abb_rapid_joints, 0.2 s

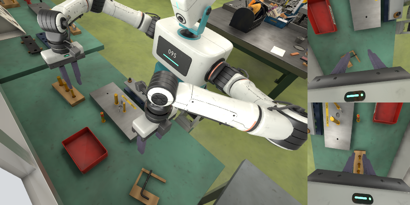R joints 116 29 -104 76 -68 94 -50, 530 -174 136, 0 0 -100, 100 8 0, 30. L joints 123 47 -105 102 -67 96 -33, 436 231 144, 0 0 -100, -100 -8 0, 72. Torso joints 222. Base. Camera 631 392 647, -48 -44 -76, -77 63 12
T_ROB_R: MoveAbsJ [115.8,28.6,-104.4,75.6,-67.7,94.1,-49.6], vmax, fine, tool0;
T_ROB_R: g_MoveTo 29.9;
T_ROB_L: MoveAbsJ [123.1,47.2,-104.7,101.6,-66.5,95.7,-32.9], vmax, fine, tool0;
T_ROB_L: g_MoveTo 72.0;
Set_torso [222.3];
Set_base [0.0,0.0,0.0];

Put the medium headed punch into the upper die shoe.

T_ROB_R: MoveAbsJ [115.2,33.0,-104.9,73.0,-69.8,95.7,-56.4], vmax, fine, tool0;
Set_base [0.1,0.0,0.0];
